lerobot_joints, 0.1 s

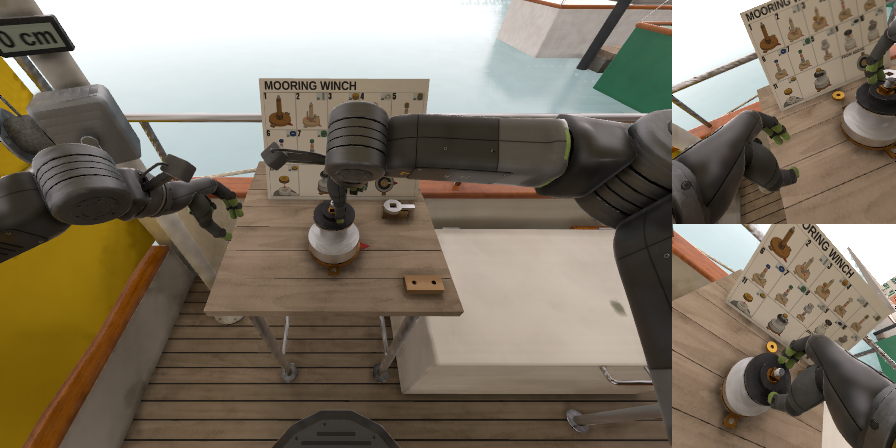R joints 110 21 -91 106 -116 86 -95, 517 -5 130, 0 0 -100, 100 1 0, 47, tips 15 16 124, 24 77 125, 6 78 125, -10 43 56, -22 42 51. L joints 91 69 -74 124 70 -63 66, 485 210 114, 0 -34 -94, -100 -1 0, 43, tips 15 -18 124, 23 -76 125, 6 -76 125, -10 -40 67, -22 -39 60. Torso joints 189. Base. Head 0 38. Camera 156 3 471, 68 0 -74, 0 -100 0
{"right_j1.pos": 110.0, "right_j2.pos": 21.0, "right_j3.pos": -90.9, "right_j4.pos": 105.5, "right_j5.pos": -116.2, "right_j6.pos": 86.4, "right_j7.pos": -94.8, "right_grip.pos": 49, "right_thumb_x.pos": 15.4, "right_thumb_y.pos": 15.7, "right_thumb_z.pos": 124.4, "right_index_x.pos": 24.1, "right_index_y.pos": 77.3, "right_index_z.pos": 125.4, "right_middle_x.pos": 5.9, "right_middle_y.pos": 78.0, "right_middle_z.pos": 125.3, "right_ring_x.pos": -10.3, "right_ring_y.pos": 43.1, "right_ring_z.pos": 56.1, "right_little_x.pos": -21.8, "right_little_y.pos": 41.9, "right_little_z.pos": 50.8, "left_j1.pos": 90.9, "left_j2.pos": 68.7, "left_j3.pos": -74.2, "left_j4.pos": 124.0, "left_j5.pos": 69.6, "left_j6.pos": -63.3, "left_j7.pos": 66.0, "left_grip.pos": 45, "left_thumb_x.pos": 14.9, "left_thumb_y.pos": -17.7, "left_thumb_z.pos": 124.3, "left_index_x.pos": 23.5, "left_index_y.pos": -75.7, "left_index_z.pos": 125.2, "left_middle_x.pos": 6.3, "left_middle_y.pos": -76.3, "left_middle_z.pos": 125.1, "left_ring_x.pos": -9.8, "left_ring_y.pos": -40.1, "left_ring_z.pos": 66.6, "left_little_x.pos": -21.6, "left_little_y.pos": -39.1, "left_little_z.pos": 59.9, "t1.pos": 188.9, "forward.pos": 0.0, "left.pos": 0.0, "turn_left.pos": 0.0, "pan.pos": 0.1, "tilt.pos": 38.5}

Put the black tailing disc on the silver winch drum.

{"right_j1.pos": 109.4, "right_j2.pos": 26.5, "right_j3.pos": -91.3, "right_j4.pos": 106.3, "right_j5.pos": -116.6, "right_j6.pos": 84.3, "right_j7.pos": -98.5, "right_grip.pos": 60, "right_thumb_x.pos": 15.5, "right_thumb_y.pos": 10.2, "right_thumb_z.pos": 124.4, "right_index_x.pos": 24.2, "right_index_y.pos": 83.8, "right_index_z.pos": 125.4, "right_middle_x.pos": 5.9, "right_middle_y.pos": 82.9, "right_middle_z.pos": 125.3, "right_ring_x.pos": -10.3, "right_ring_y.pos": 40.1, "right_ring_z.pos": 60.1, "right_little_x.pos": -21.8, "right_little_y.pos": 40.9, "right_little_z.pos": 53.8, "left_j1.pos": 90.9, "left_j2.pos": 68.6, "left_j3.pos": -74.2, "left_j4.pos": 124.0, "left_j5.pos": 69.6, "left_j6.pos": -63.4, "left_j7.pos": 66.0, "left_grip.pos": 46, "left_thumb_x.pos": 15.0, "left_thumb_y.pos": -16.8, "left_thumb_z.pos": 124.3, "left_index_x.pos": 23.5, "left_index_y.pos": -75.9, "left_index_z.pos": 125.2, "left_middle_x.pos": 6.3, "left_middle_y.pos": -76.5, "left_middle_z.pos": 125.1, "left_ring_x.pos": -9.8, "left_ring_y.pos": -40.1, "left_ring_z.pos": 66.7, "left_little_x.pos": -21.4, "left_little_y.pos": -39.1, "left_little_z.pos": 60.0, "t1.pos": 188.9, "forward.pos": 0.0, "left.pos": 0.0, "turn_left.pos": 0.0, "pan.pos": 0.3, "tilt.pos": 38.5}
